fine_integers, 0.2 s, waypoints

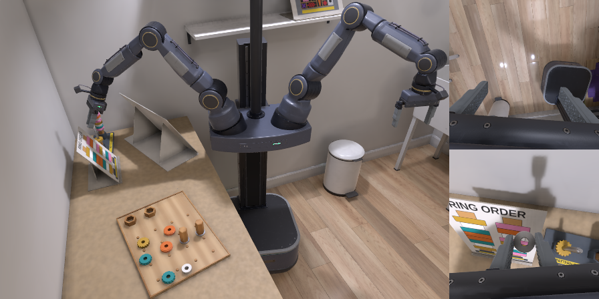R 26 -770 1030, 23 -44 -87, -88 -47 0, 32. L 387 497 1120, 0 0 -100, 0 -100 0, 110. Base. Camera 1331 -228 1730, -82 4 -57, 8 100 -5
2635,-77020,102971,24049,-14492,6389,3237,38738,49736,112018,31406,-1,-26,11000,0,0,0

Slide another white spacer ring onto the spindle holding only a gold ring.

-2729,-78489,102809,23214,-15404,6264,3,38740,49736,112012,31402,-2,-15,11000,1,-2,-1
